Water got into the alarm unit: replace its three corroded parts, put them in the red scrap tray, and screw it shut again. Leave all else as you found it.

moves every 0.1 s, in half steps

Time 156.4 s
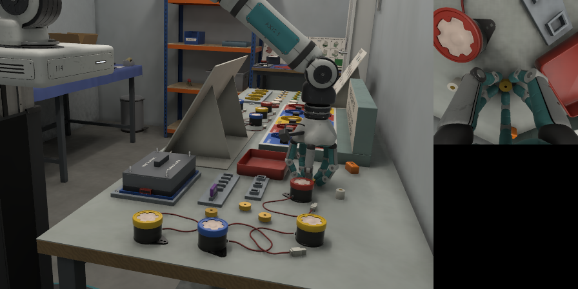C516 R560589492500600500534500594033t500475646i522493646m514519646r486520646l477493646e475470503

R496486499m501502501
R496466499
R481442496r500501500
R456426494
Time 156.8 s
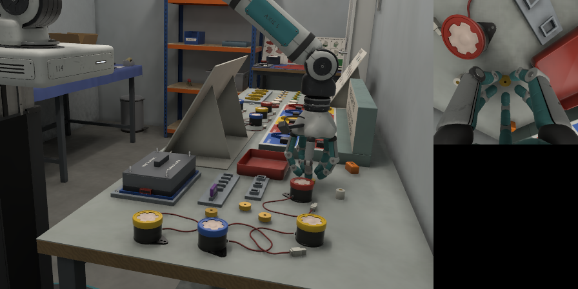C516 R558583492500600500534500594036t500474646i524492646m515521647r485521646l475492646e473464503

R425426490
R400436487
R386448485
R382456485
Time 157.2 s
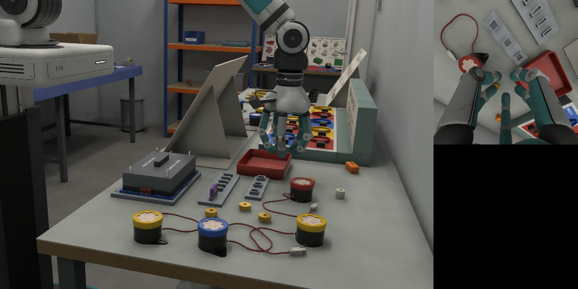C516 R539569490501600500534500594036t500474646i524492647m515521647r485521646l475492646e461442503

R386468485
R394482488
R419502491
R451518493
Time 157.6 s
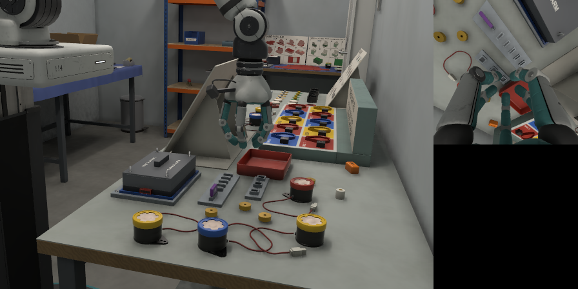C516 R518566487501600500534500594036t500474646i524492647m515521647r485521646l475492646e449429502

R478520497
hold
hold
hold
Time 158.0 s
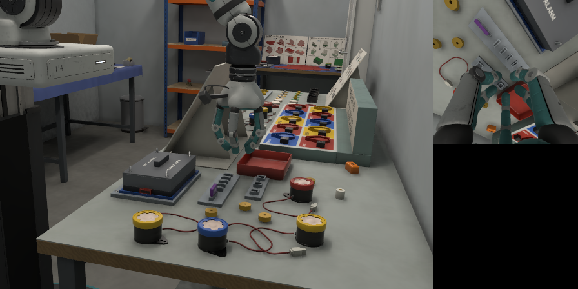C516 R516568487500600500534500594036t500474646i524492647m515521647r485521646l475492646e450429501

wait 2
Rt500496502i506498502m502503501r497503502l494498502
Rt500479506i520493505m512516505r488517506l474491506
Rt500457505i559481500m526535505r475534505l449483503
Rt500446499i576475485m530541500r468544499l431477489
